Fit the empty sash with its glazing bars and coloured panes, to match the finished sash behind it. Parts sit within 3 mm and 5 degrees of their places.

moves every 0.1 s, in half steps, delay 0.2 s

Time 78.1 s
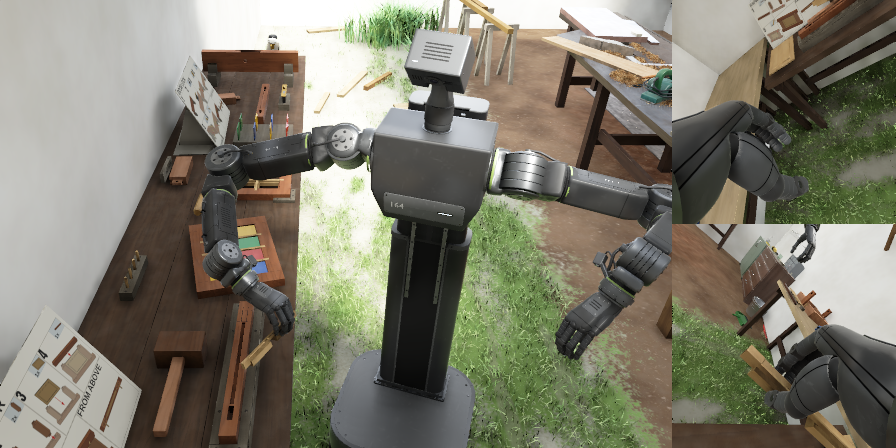C534 R474729491527594481584467457014t513524604i518551606m504550605r490550602l477546592e434677578 L617701452500600500590500543039t513486605i517435606m503435605r489434602l477432592e682666519

hold
hold
B495497495
B485493484
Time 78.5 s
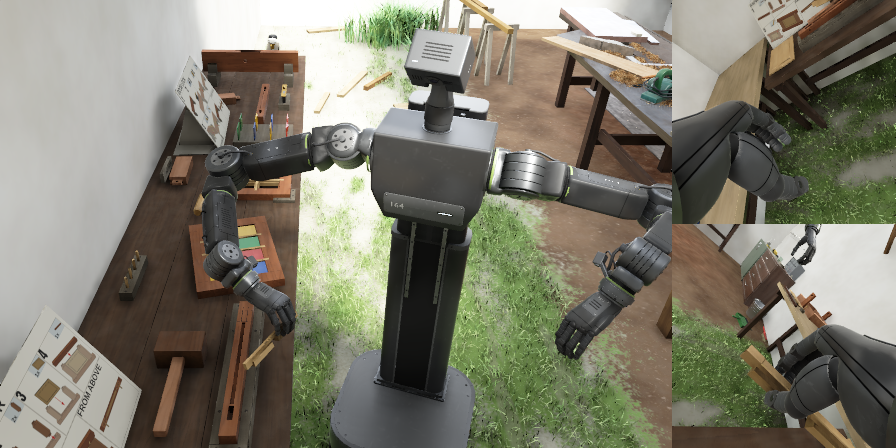C534 R474729491528594480585466458014t513524604i518551606m504550605r490550602l477546592e434677578 L616701452500600500590500543039t513486605i517435606m503435605r489434602l477432592e682666519

B473487471
B462482459
B453478449
B445476441
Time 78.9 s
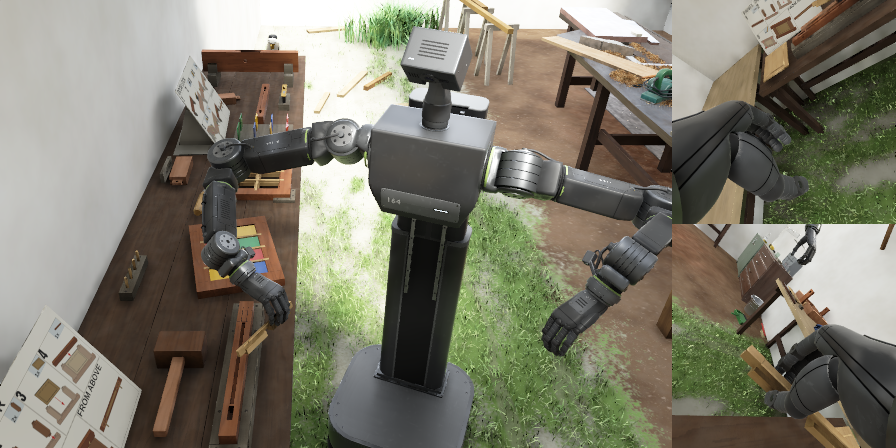C534 R469729503526594479582467454014t513524604i518551606m504550605r490550602l477546592e434677590 L609701457500600501593500538039t513486605i517435606m503435605r489434602l477432592e679666521

B441474436
B438472434
B438472434
B440474436
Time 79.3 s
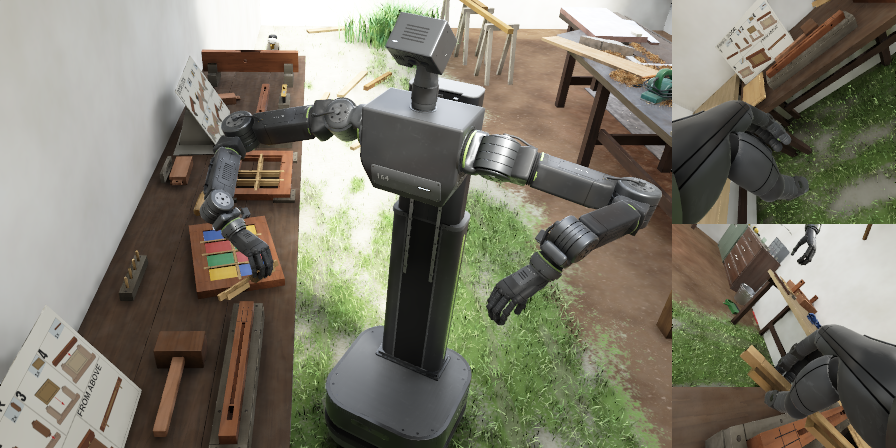C534 R457729546522594474573466441014t513524604i518551606m504550605r490550602l477546592e436677633 L587701477500600500598500521039t513486605i517435606m503435605r489434602l477432592e667666527

B445476441
B453479448
B462482459
B473487470
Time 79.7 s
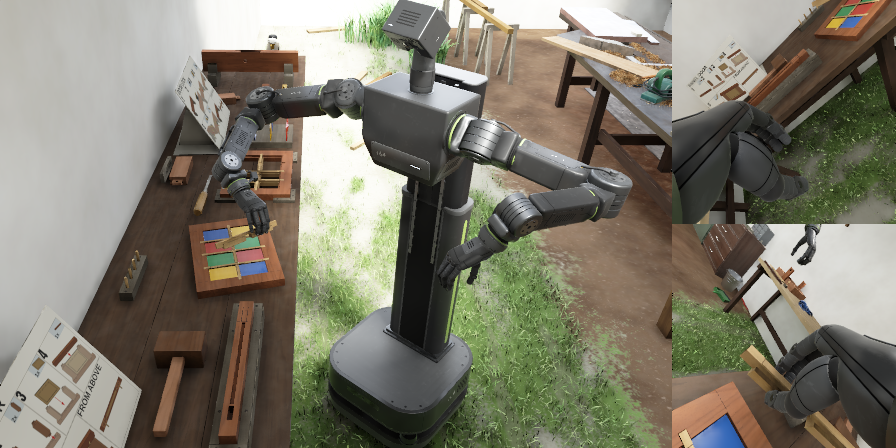C534 R452729592518594471561466429014t513524604i518551606m504550605r490550602l477546592e448677682 L567700501500600500600500504039t513486605i517435606m503435605r489434602l477432592e655666535

B484492483
B494495491
B497490490
B494479479
